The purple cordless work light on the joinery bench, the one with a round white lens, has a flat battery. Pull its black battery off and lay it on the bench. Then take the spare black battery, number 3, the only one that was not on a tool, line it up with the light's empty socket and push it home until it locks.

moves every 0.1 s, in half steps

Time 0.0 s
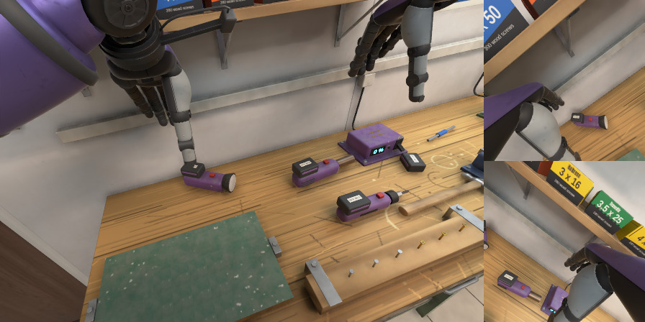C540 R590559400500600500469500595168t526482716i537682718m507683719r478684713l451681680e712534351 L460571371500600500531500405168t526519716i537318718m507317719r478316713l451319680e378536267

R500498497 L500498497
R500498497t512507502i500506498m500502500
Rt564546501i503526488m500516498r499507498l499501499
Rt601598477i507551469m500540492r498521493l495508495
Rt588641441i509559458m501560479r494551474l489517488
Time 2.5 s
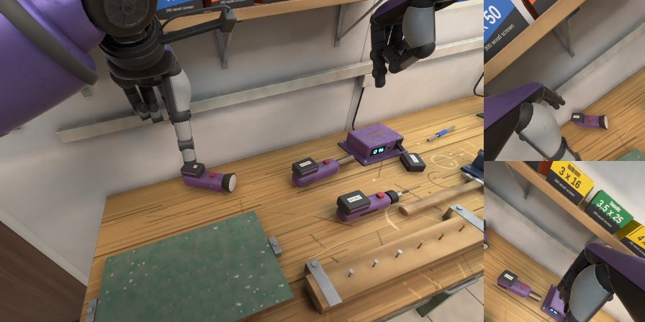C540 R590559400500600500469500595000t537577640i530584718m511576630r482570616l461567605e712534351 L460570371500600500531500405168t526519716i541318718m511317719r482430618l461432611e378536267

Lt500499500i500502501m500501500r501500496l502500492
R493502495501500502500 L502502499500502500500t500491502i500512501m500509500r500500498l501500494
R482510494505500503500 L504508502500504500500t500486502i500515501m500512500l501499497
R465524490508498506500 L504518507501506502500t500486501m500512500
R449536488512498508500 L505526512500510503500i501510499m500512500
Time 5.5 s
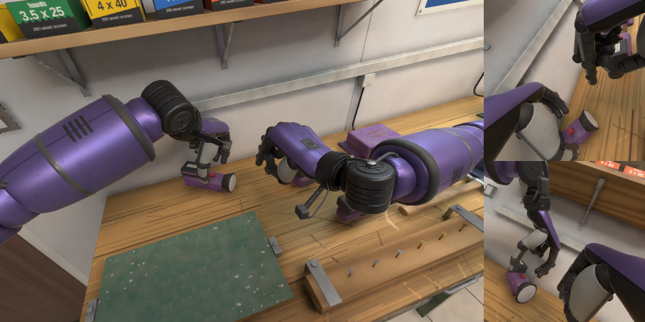C540 R508614391455574549472436571000t537577640i530584718m511576630r482570616l461567605e668585366 L466621396483598506467500406087t526475718i541361719m511362719r483429615l463432604e382561273

R502496496 L502496496
hold
hold
L503498497
hold
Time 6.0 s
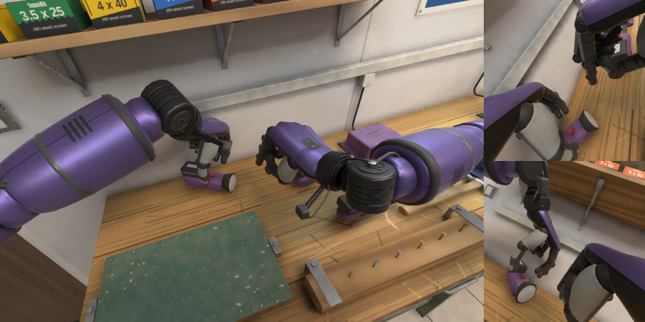C540 R508614390455574549472436571000t537577640i530584718m511576630r482570616l461567605e668585366 L467621396483598506467500406087t526475718i541361719m511362719r483429615l463432604e382561273

L502502499t500495500i500505500m500505500
L500510500
L500522503t500495500i500505500
L500536503t500496500i500505500m500505500
L501542502t500496500i500505500
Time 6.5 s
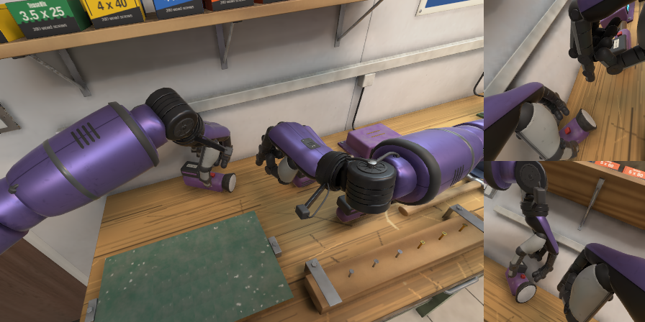C540 R508614390455574549472436571000t537577640i530584718m511576630r482570616l461567605e668585366 L467627397483598505467499406074t527469718i541368719m511368719r483429615l463432604e382564273

L500542500502498499500i500505500m500505500
L500538497t500496500i500505500m500505500
L500530497t500496500i500504500
L503520497t500496500i500504500m501504500
L502508499t500496500i500504500m501504500
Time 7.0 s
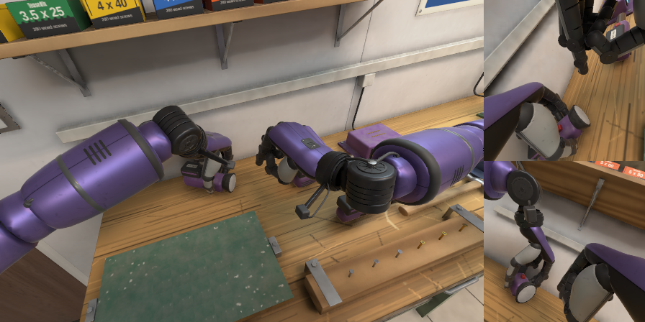C540 R508614390455574549472436571000t537577640i530584718m511576630r482570616l461567605e668585366 L467636397484599505468500405063t527464718i541376719m511375719r483429615l463432604e382569273

Lt500501500i500504500m500504500
Li500504500m500505500
Li500504500m500505500
Li500504500m500504500
Li500504500m500499500
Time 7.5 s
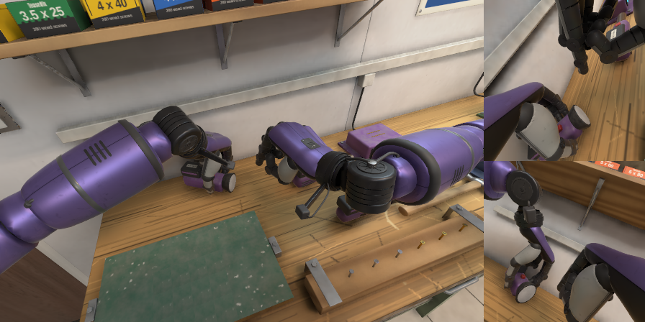C540 R508614390455574549472436571000t537577640i530584718m511576630r482570616l461567605e668585366 L467636398484598506468500405059t527466718i541381719m511381719r483429615l463432604e382570273

Lt500491499i500502499m500503499r500500499l500500499
Lt501478496i499508498m499509497r500499495l500499496
L502498496t502466493i498514496m499515495r500500495l501499495
L505498493500492500500t503465492i498516496m499516495r500500495l502499496e511500514
L507498489500484500500t503465492i498517496m499517495r500500495l501499496
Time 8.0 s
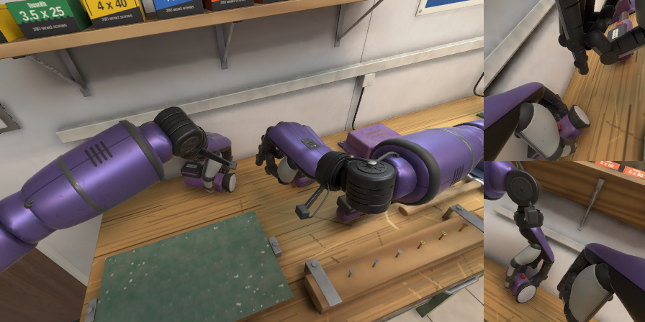C540 R508614390455574549472436571000t537577640i530584718m511576630r482570616l461567605e668585366 L467636397484599505471500404054t526461717i541382719m511381719r483429610l463430599e382569273

L510496484500476500500m499518494r500499495l501499496
L512496483498472501500i498517496r500499495l500499496
L513496481498468501500r499499495l500499496
L513496481500470503500
L511496485500476503500r499499495l500499496
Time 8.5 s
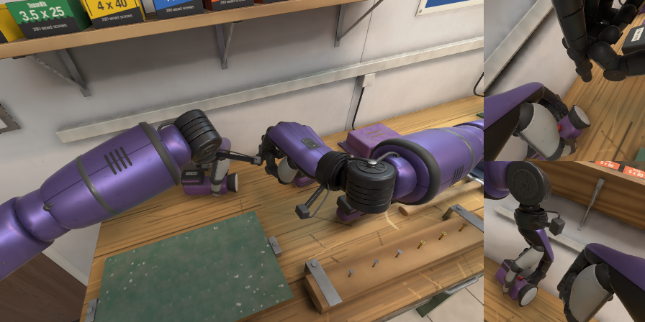C540 R508614391455574549472436571000t537577640i530584718m511576630r482570616l461567605e668585366 L469636393483599502497502400054t526462717i541382719m511382719r483428603l462429593e386570276

R500498497 L508496488497484503500
L505498493497492503500r500498497l500499497
L503496497
Lr500497498
hold
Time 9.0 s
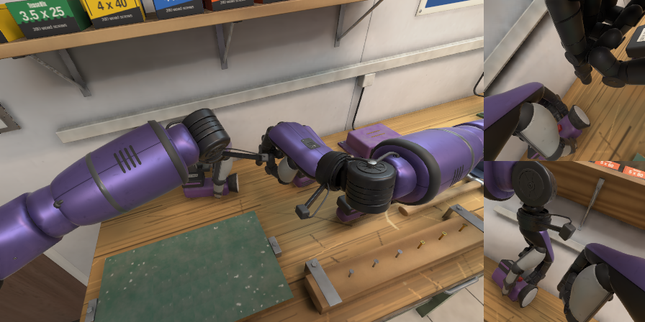C540 R508614391455574549472436571000t537577640i530584718m511576630r482570616l461567605e668585366 L470636392482598500503500400054t526462717i541382719m511382719r483426599l461427590e388570279

hold
hold
hold
L500494497
hold
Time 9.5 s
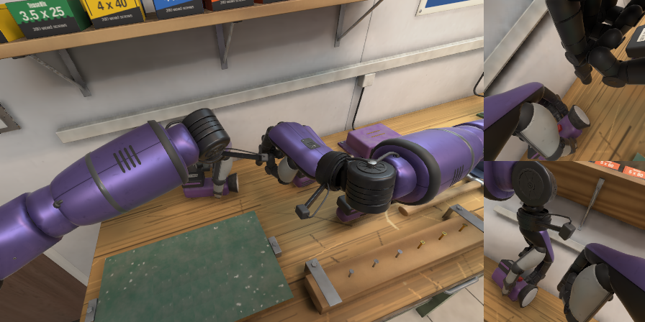C540 R508614391455574549472436571000t537577640i530584718m511576630r482570616l461567605e668585366 L470636392482598500503500400054t526462718i541382719m511382719r483425598l461427589e388570279

hold
L502496496
Lt504467492i498516496m500516494
Lt502484497i499508498m500508497
L500494497t500501500i500499500m499500500
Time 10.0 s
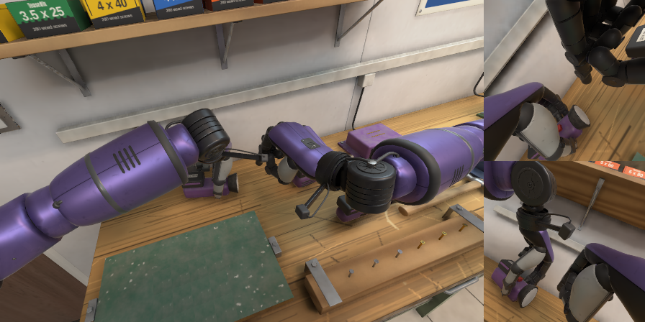C540 R508614391455574549472436571000t537577640i530584718m511576630r482570616l461567605e668585366 L470636391482598500503500400055t526462718i541382719m511381719r483425598l461427589e388570279

Lt500502500i500498500m499498500
Lt500503500i500497500m500497500
Lt500503500i500497500m500496500
Lt500507500i500489500m500489500r500501503l501502503
Lt500509500i500486500m500487500r500501507l502504505
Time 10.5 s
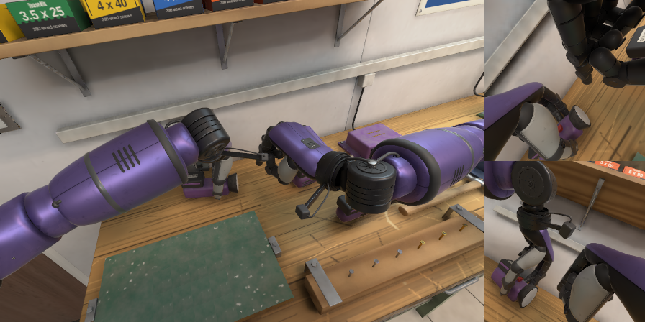C540 R508614391455574549472436571000t537577640i530584718m511576630r482570616l461567605e668585366 L470635391482598500503500400070t526469718i541373719m510372719r483426600l462429591e388569279

Lt500505500r500502506l501503509
Lt500501500m501495500r500503511l501501505
Ll500501503
Lr500502508l501500503
L502496499
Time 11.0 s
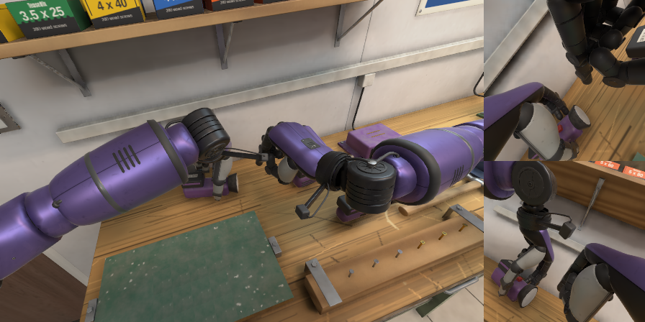C540 R508614391455574549472436571000t537577640i530584718m511576630r482570616l461567605e668585366 L470635391482598500503500400081t526472718i541365719m511365719r483430613l462431599e388569279

R492498496 L502486499r500500503l501500503
R479498494 L502474499l500500503
R459500488e451506507 L495454497499500498500l500500503e507480505
R436500483e428506507 L483436496l500500503e498470501
R419500481e409510506 L461426496499500496500e486472486
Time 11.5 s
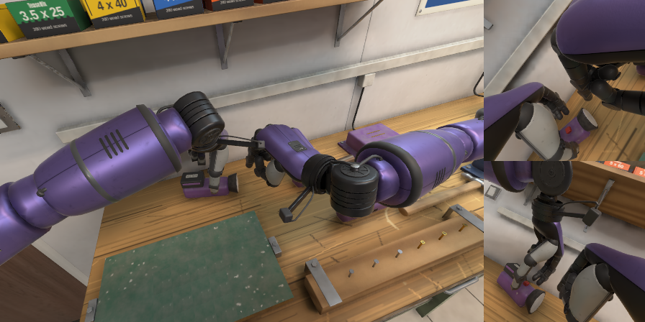C540 R497614389454574549472436571000t537577640i530584718m511576630r482570616l461567605e658586367 L467625391483599500503500400081t526472718i541365719m511365719r483430615l462431604e387564279

R408500477e400514502 L438434497499500493500e469484469
R406500477e397514497 L422446497500500490500e463492458
R404498475e398512493 L419454497500500490500l501500500e464498457
R411498477501500502500e407510488 L435462497501500492500e475500466
R420498478e419510487 L455474496501500494500
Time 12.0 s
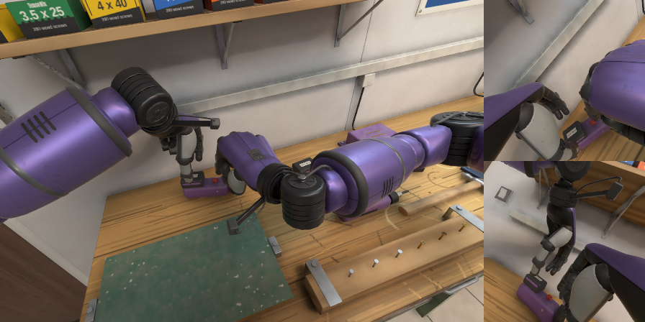C540 R473615384456575549472437572000t537577640i530584718m511576630r482570616l461567605e631587367 L450612391491600500502500400081t526472718i541365719m511365719r483430615l463431604e376560267

R436498483e437510487 L476486496
R456500487e461510491 L493496498500498500500
R476498494
R492496494
hold
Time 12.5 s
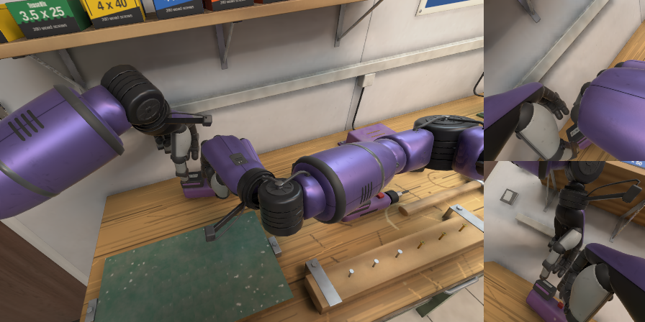C540 R464615382455575549472436572000t537577640i530584718m511576630r482570616l461567605e620588365 L448611391492600500502500400081t526472718i541365719m511365719r483430615l463431604e375560265

hold
hold
hold
L500498497
L500500497
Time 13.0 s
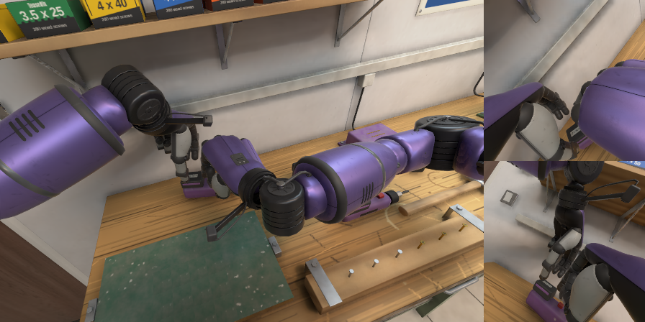C540 R465615382455574549472436571000t537577640i530584718m511576630r482570616l461567605e621588365 L448612391491600500502500400081t526472718i541365719m511365719r483430615l463431604e375559265

hold
hold
hold
R497508503500502500500 L502508496t500495500i500505500m500505500
R495520509 L502520496
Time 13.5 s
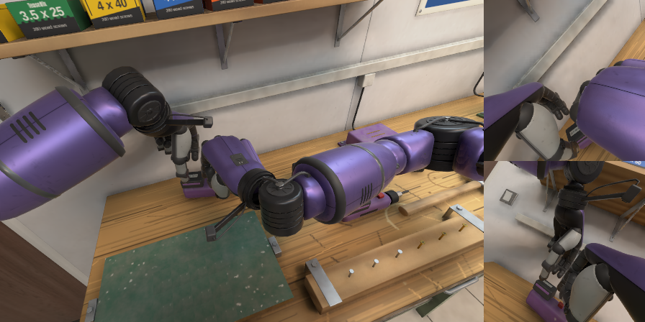C540 R464616382455575549472436572000t537577640i530584718m511576630r482570616l461567605e621589365 L448613391491600500502500400076t526470718i541367719m511367719r483430615l463431604e375560264

R496534514 L502534496500502500500t500495500i500505500m500505500
R497536515e506520495 L503538497t500496500i500505500m500505500
R499534508e506518495 L503538497t500496500i500505500m500505500
R500528500e505518496 L502534496t500496500i500505500m500505500
R502526496e503518495 L500528497t500496500i500505500m500505500
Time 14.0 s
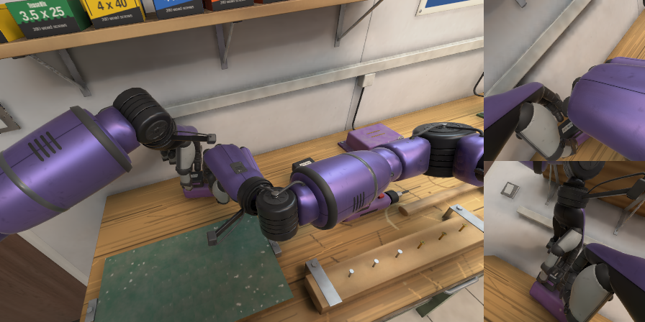C540 R463626385455575549472436572000t537577640i530584718m511576630r482570616l461567605e621593364 L448623391491600499501500400062t526463718i541375719m511375719r483430615l463431604e375565264

R500520497 L500520497t500496500i500505500m500505500
R500514500 Lt500496500i500505500m500505500
R502514496 Lt500495500i500505500m500505500
R502508499 Lt500495500i500505500m500505500
Ri500498499 Lt500495500i500505500m500505500
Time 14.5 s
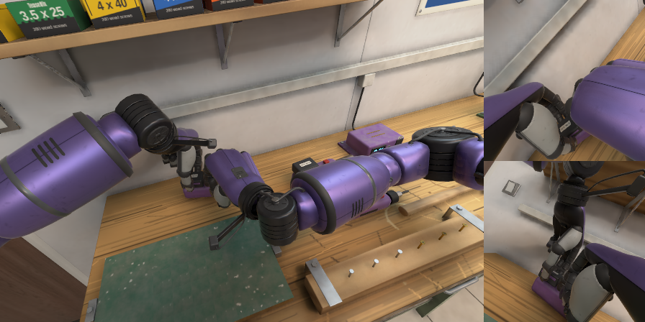C540 R463629385455574550473436572000t537577640i530584718m511576630r482570616l461567605e622595363 L448625391491600500501500400050t526458718i541382720m511382720r483430615l463431604e374566263

Lt500499500i501500500m500501500
R500502497i501496499 L502500499t501487497i500505498m500506497r499500498l500500498
R500502497 Lt502474493i499511496m499511495r500500495l501500496
Lt503464490i498516496m499516494r500500495l501499495
R500504497i500498499 Lr500500495l501499496
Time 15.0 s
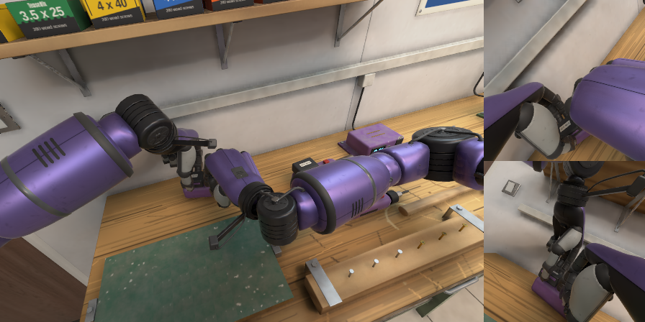C540 R463629385455574550473436572000t537577640i530584718m511576630r482570616l461567605e622595363 L448625391491600500501500400046t526456717i542384719m511384719r483430611l463431600e374566263

R499512498i500499500 Li498516496r500500495l501499496
R500522500i500498499 L502496499m499516495r500499495l501499496
R500526500i500496499e500512497 L502494499r500499495l501499496
R500528503 L502490499r499499495l500499496
R498528504i501495499 L502486499r499499495l500499496
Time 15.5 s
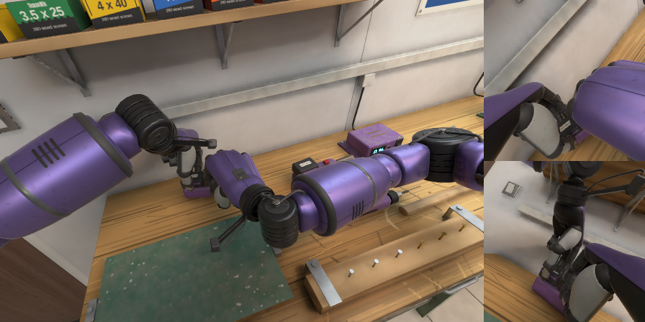C540 R463629385454573550473435571000t537577640i530585718m511576630r482570616l461567605e622596363 L448625391491600500501500400046t526455717i542384719m511383719r483429603l463429593e374567263

L502480499
L502476499r500498497l500499497
L502472499
L503466500r500498498l500499498
R500530503 L503460500r499498498l500499499
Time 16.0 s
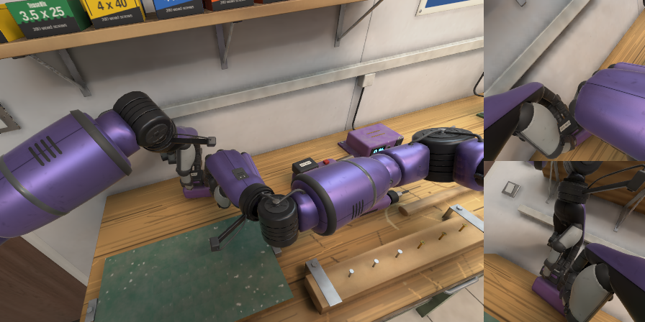C540 R463629385454573550473435571000t537577640i530584718m511576630r482570616l461567605e622596363 L448622391491600501501501400046t527455718i542383719m511383719r483427599l462427589e374566263

L503466500
Ri500496498 L500486500r499498499
Ri500495498
hold
Ri500498499
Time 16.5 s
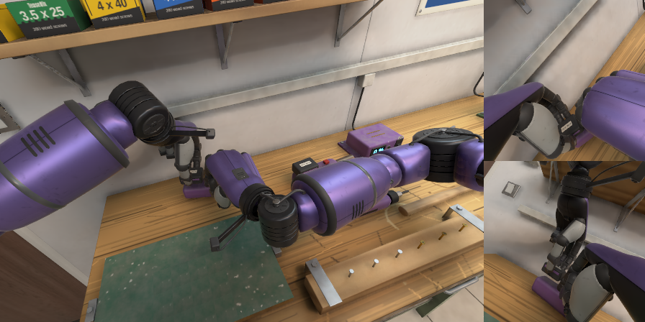C540 R463629385454573550473435571000t537577640i530584718m511576630r482570616l461567605e622596363 L448619390491600500501500400046t527455718i542383719m511383719r482425598l461427589e375564264

hold
hold
Ri500499500
L498498501
Le510502512
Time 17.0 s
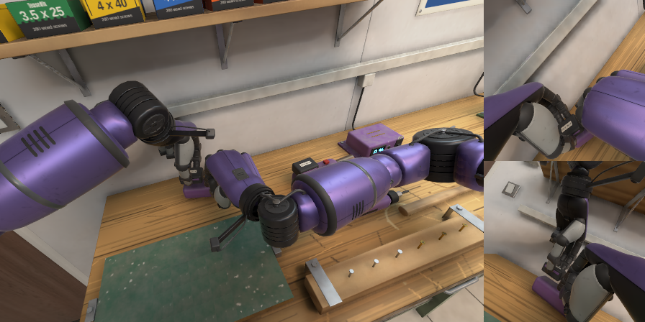C540 R463629385454573550473435571000t537577640i530585718m511576630r482570616l461567605e622596363 L448619391491600500501500400046t527455718i542383719m511383719r482425598l461427589e375564264

Ri500496499 L498500501
hold
Ri500495498
Ri501494498
R498520504i501493498 L500496500
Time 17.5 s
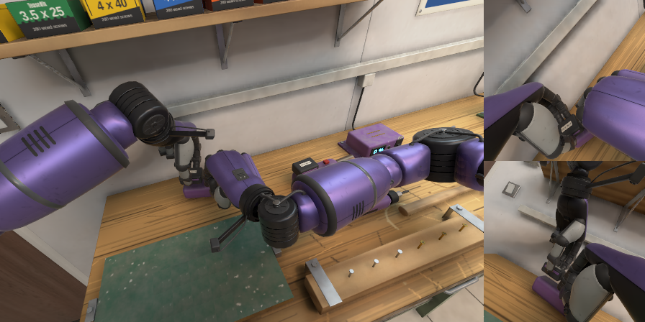C540 R463629385454573550473435571000t537577640i530586719m511576630r482570616l461567605e622596362 L448619391491600500501500400046t527455718i542383719m511383719r482425598l461427589e375563264

R500506503 L500492500
R500488503 L500490500
R502470499i501494498e495484507 L502486499
R509450482i500497499e500476510 L502482496
R520438465i499502501e505476509 L502478496
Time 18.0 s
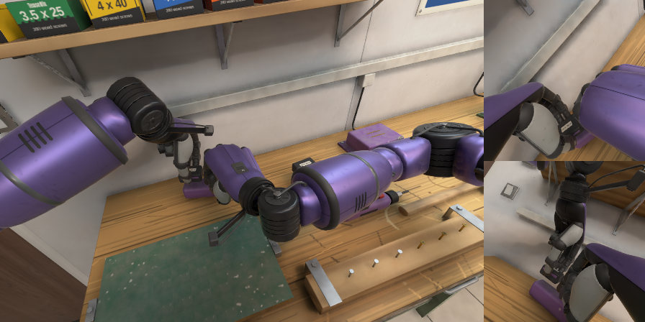C540 R464622384455574549473436572000t537577640i531580717m511576630r482570616l461567605e622593364 L448617391491600500501500400046t527455718i542383719m511383719r482425598l461427589e375563264

R544444466497496497500i499504501e537476513 L496478495
R578466488494490492500e587474521 L491484492500498500500
R603482511491486492500e633470523 L483492488500496500500
R610486520488482492500e655466518 L480498485500496500500
R611486518490480490500e658462507 L476500481500496500500e495504491
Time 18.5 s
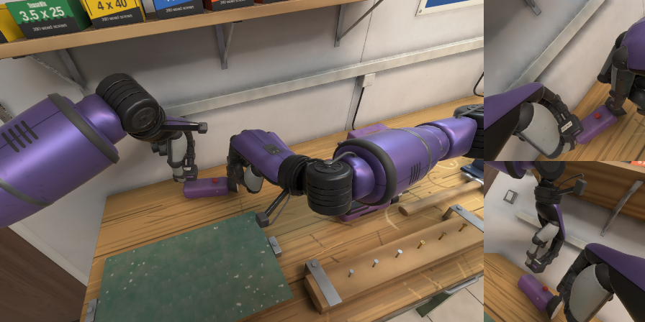C540 R487615383454579540461442572000t537577641i531581717m511576630r482570616l461567605e645584368 L444614389491600500504500400046t527455718i542383719m511383719r482425598l461427589e373562261

R612488516490482490500e655458496 L472504479500496500500e494506489
R612486519490484490500e650452487 L471504480500496500500e494508489
R612488519488482489500e647450480 L472508479497496500500e497510490
R612488519490482488500e644448470 L471508480497494500500
R612488516490482488500e634444462 L472508479
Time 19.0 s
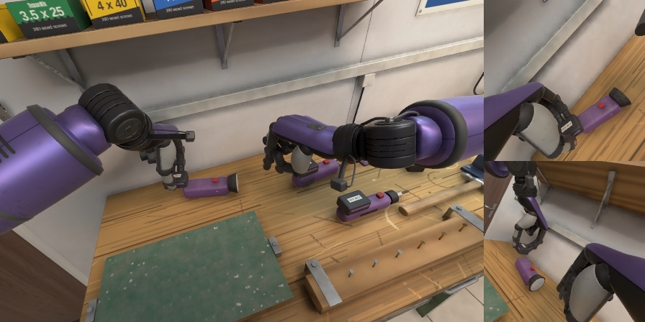C540 R516613387457586527445451568000t537577641i531580717m511576630r482570616l461567605e685572364 L436617384492600500508500400046t527455718i542383719m511383719r482425598l461427589e369562254

R612484519491484489500e624442455 L473510480498496501500
R611486518491484489500e619442449 L473514480498496501500
R612488519491484486500 L473516483498494501500
R612488519491482486500 L475516482
R611486518491482486500 L478516482500496500500
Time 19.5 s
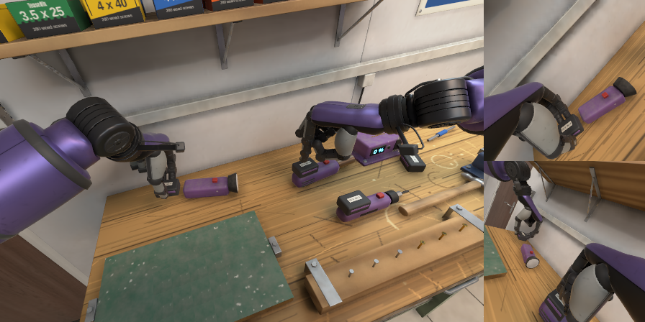C540 R545611391463592515430462560000t537577641i531580717m511576630r482570616l461567605e717557349 L429621379491600499512500401046t527455718i542383719m511383719r482425598l461427589e365564248

R611484518493484488500 L476516481500496500500
R611484518493484488500e559460449 L476518484498496501500
R610486520494484487500e548466455 L476518484498496501500
R610486520493484485500 L477518485500496500500
R609486519493484485500 L479516484500496500500
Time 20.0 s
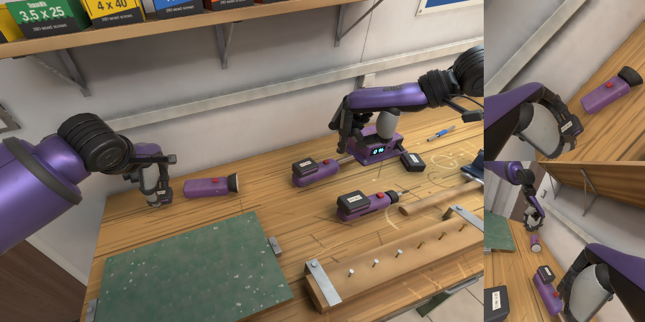C540 R574609396471596507417472549000t537577641i531580717m511576630r482570616l461567605e737549331 L422627376491600499515500401046t527455718i542383719m511383719r482425598l461427589e362566242

R606488516494482484500 L484518484
R606490516494482484500 L487518487500498500500
R608492517494482484500e509496485 L490518490
R609492516497482484500 L492516494500498500500
R609492516497482484500 L497512497
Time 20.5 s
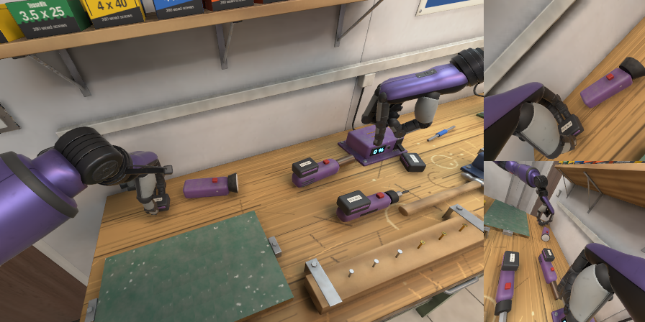C540 R603607400481598502408482534000t537577641i531580717m511576630r482570616l461567605e747549319 L419632373491600499517500401046t527455718i542383719m511383719r482425598l461427589e361568238

R609496516496482483500 L500512497
R608498517498482481500 L500512497
R608496515498482481500 L500512497
R605496514498482481500e486492517 L500508497
R600498514499484483500e485490523 L502506499
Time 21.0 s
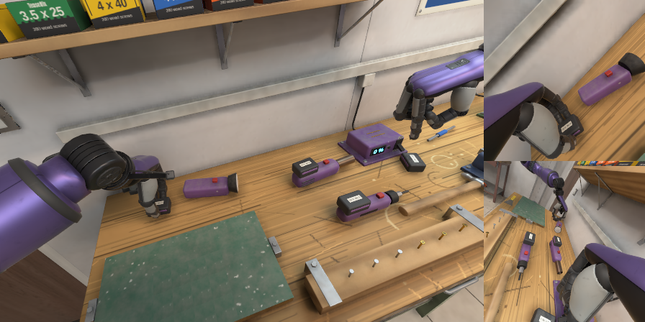C540 R632606404493600501402493518000t537577641i531580717m511576630r482570616l461567605e751550313 L419636373491600498517500401046t527455718i542384719m511383719r482425598l461427589e361570237

R583500512499486483500e484492524 L502506499
R560498507499490486500 L500506497
R534500503
R513498503 L500506497
R503498500499498496500
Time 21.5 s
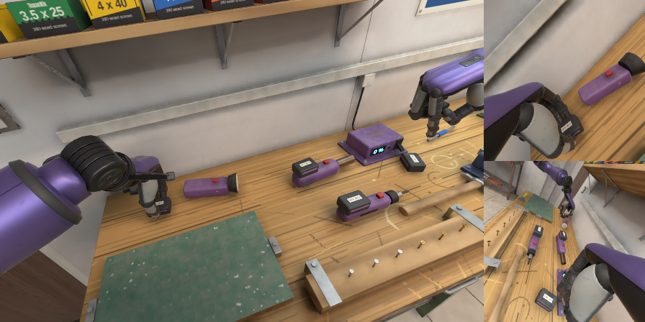C540 R643607405499600500401499512000t537577641i531580717m511576630r482570616l461567605e752550312 L419636373492600499517501401046t526455718i542384719m510384719r482425598l461427589e361570237

hold
R502498499500500497500
Rt500501504i499508503m500500501
R500498497t498498529i497529507m499501519
Rt494470566i500564509m498520556
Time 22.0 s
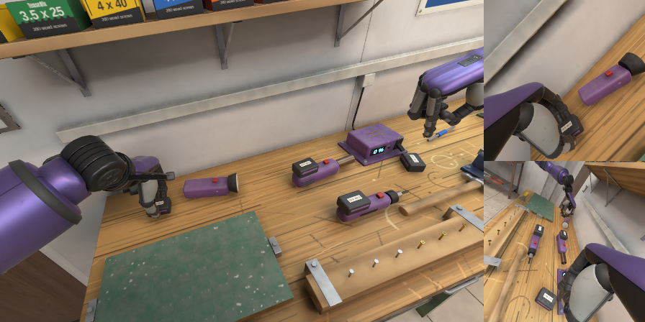C540 R643607405500600500401500511000t536577658i529596721m510576642r482570616l461567605e752550312 L419636373492600499517501401046t526456718i542384719m510384719r482425598l461427589e361570237

Rt491421571i509585501m499571581l501501500
Rt492415545m499592567
Rt496439511i507535495m502574530l502501500
Rt499473497i505523494m502538503l501500500
Rm502520499
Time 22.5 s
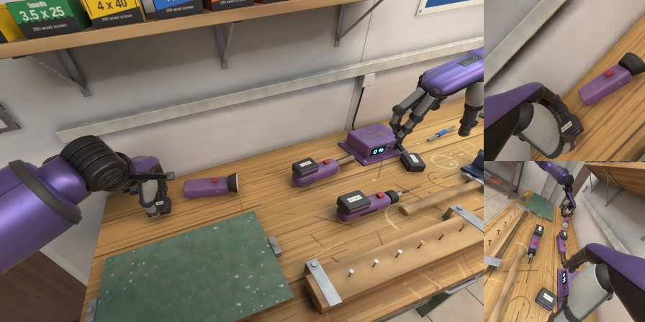C540 R643606405500600500401500511163t527485717i539675721m510673719r482570616l462568605e752550313 L419636373492600499517501401046t526456718i542384719m510384719r482425598l461427589e361570237

Ri503510497
hold
hold
hold
R500500497t499509502i500496501m500496500 Lt502474493i498512497m500512495
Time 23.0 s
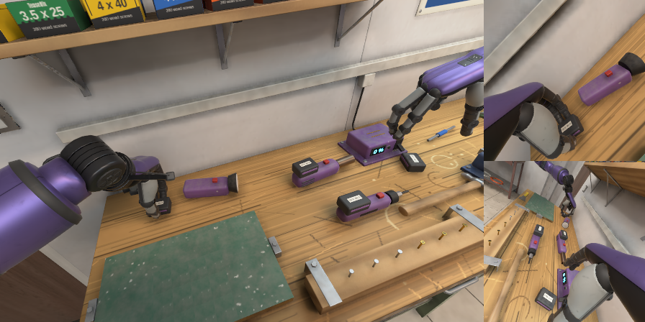C540 R643607405500600500401500511168t527482716i541681719m511683719r482570616l462568605e752550312 L419636373492600499517501401046t526456718i542384719m510384719r482425598l461427589e361570237

R502502499t499517502i500488501m500488500 Lt501491498i499504499m500504498
R502506499t499515501i500490500 Lt500501500i500499500m500499500l500500501
R500508497t500510500m500488500 L500502497t500502500i500498500m500498500l500500501
R500510497t500508499i501494499m500488500 L500490497t500503500i500497500m500497500l501500500e507498518
R500512497t500510500i501490500m500488500 L499472496t500503500i500496500m500496500l501500500e507486521
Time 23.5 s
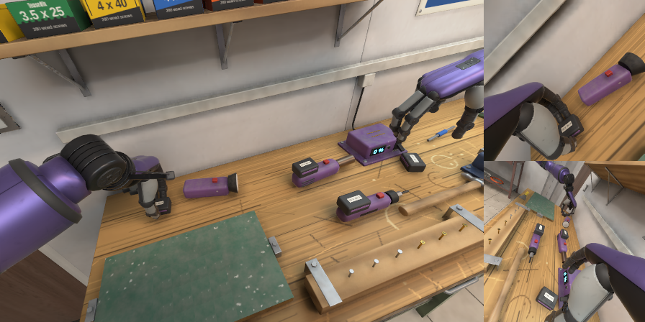C540 R643609406500600500401500511135t526503718i541665720m511664719r482570616l462568605e752550312 L419635373492600499517500401052t526459718i541381719m511381719r482425598l461427589e361570237

R500514497t500511500i500489500m500488500 L495446491t500510500i500487500m500487500r500501503l502503504
R502518496t500511500i500490500m500488500 L488430482503498500500t500517500i500480500m500480500r500504511l501502505
R502518499t500510500i500490500m500488500 L465430461509494498500t500520500i500478500m500478500r501502508l500502507
R500520497t500509500i500489500m500488500 L443438441512490495500r501501504l500501504
R499522496t500509500i500489500m500488500 L433446428513490494500r501503506l501504506
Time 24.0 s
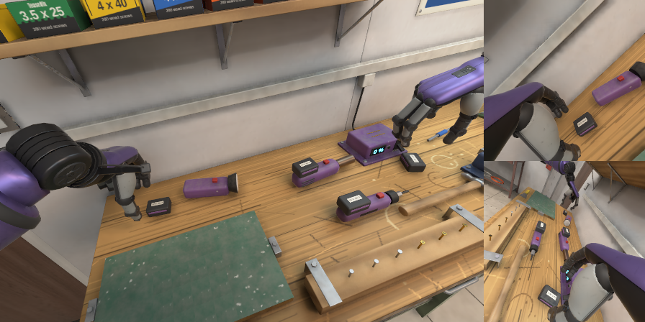C540 R643614405500600500401500511102t526519718i542648720m511645719r482570616l462568605e752551312 L410619365492599506522508403099t526480718i542356719m511355719r483428607l461430597e357564226

R499524496t500509500i500489500m500488500 L432446427513490494500r500503506l502503506
R502526499t500509500i500489500m500495500 L435450431510490497500l502501507e484484415
R503524497t500502500i500495500m500496500 L442454439507490496500r499499503l501500503e490482428
R502520499t500502500i500496500 L456466453505494496500r499499502l500499502
R500518497m500497500 L470478467503496497500r500499502
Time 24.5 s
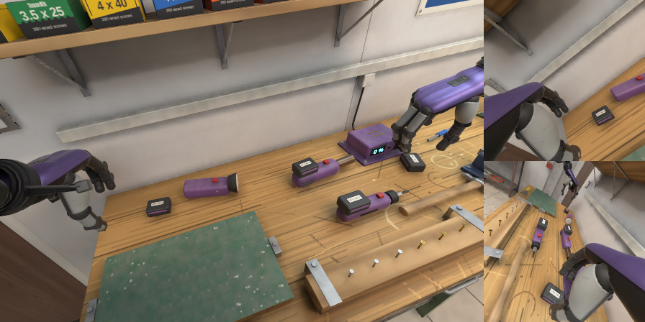C540 R643621406500600500401500511083t526527718i542636720m511636719r482570616l462568605e752552312 L396607351495598517529518406101t526482718i541355719m511355719r483430614l463432604e352559197

R500516497t501511499i499493499m500494499r500501496l501501497 L486490483
R502514499t500503499i500498499m500498499r500501500l501500500
R502508499t500499500i500501500m500502500r500500501 Ll501500500
R500506497t499495500
R500504497
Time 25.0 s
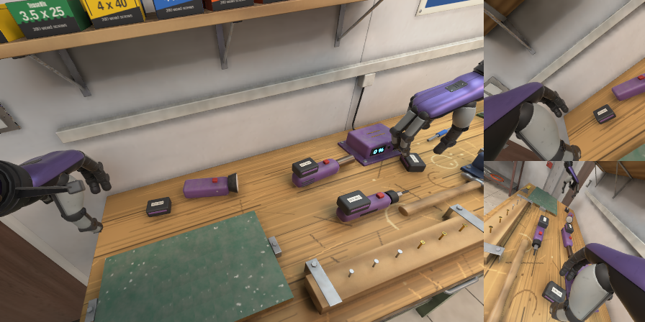C540 R643624406500600500401500511080t526529717i541635720m511635719r483570616l463568604e752553311 L395607350495598517530518406101t526482718i541355719m511355719r483430615l463432604e352559195

R500504497
hold
hold
hold
hold
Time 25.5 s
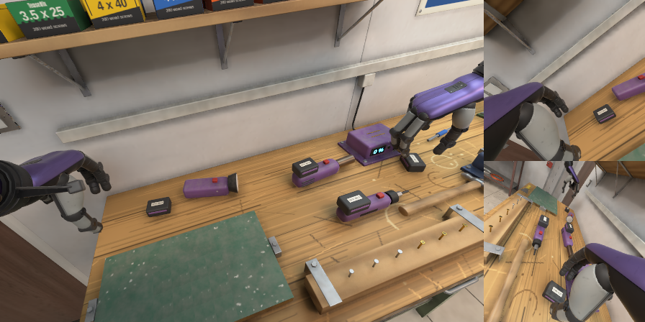C540 R643625406500600500401500511080t526529717i541635720m511635719r483570616l463568605e752553311 L395607350495598517530517406101t526482718i541355719m511355719r483430615l463432604e352559195

L500498497
hold
L499498496
hold
hold
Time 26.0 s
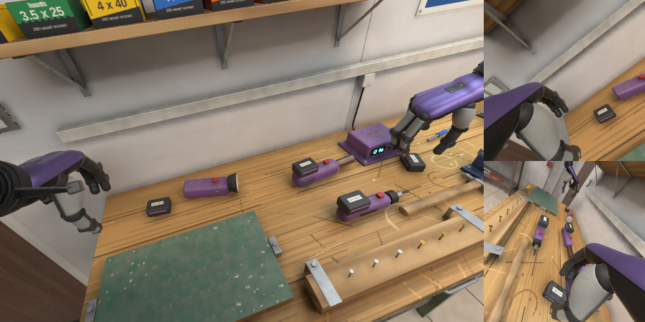C540 R643625406500600500401500511080t526529717i541635720m511635719r483570616l463568605e752553311 L395607349495598517530518406101t526482718i541355719m511355719r483430615l463432604e352559195

hold
R500508500t500506500i500495500m500495500
R500518503
R498530504i500495500m500495500
R498534504500502500500t500504500i500495500m500495500
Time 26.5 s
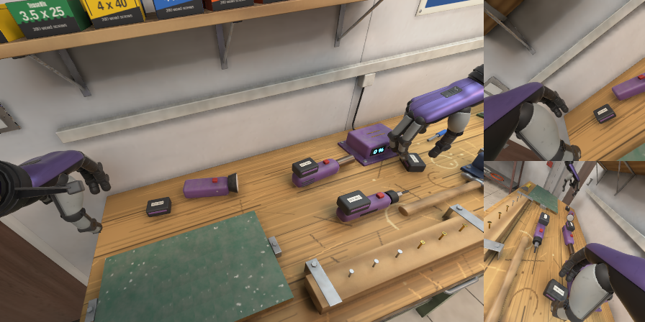C540 R643630407500600500401500511070t526534717i541630720m511630719r483570616l463568605e752554312 L395607349495598517530518406101t526482718i541355719m511355719r483430615l463432604e352559195

R500536503i500495500m500495500
R502532499t500503500i500495500m500495500
R503526497t500503500i500495500m501495500
R502516499t500503500i500495500m501495500
R500508497t500503500i500495500m500495500
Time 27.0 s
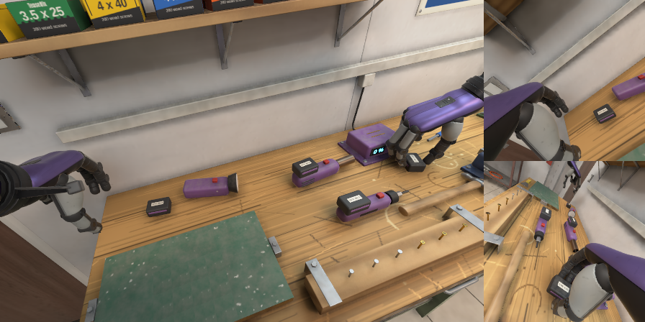C540 R643637407500600500401500512057t526538717i541621720m511622719r483570616l463568605e752555313 L395607349495598517530518406101t526482718i541355719m511355719r483430615l463432604e352559195

Rt500504500i500495500m500495500
Rt500504500i500499500m500495500
Rt500504500m500501500
Rt500504500
Rt500505499i500496499m500496499r500500499l500500499
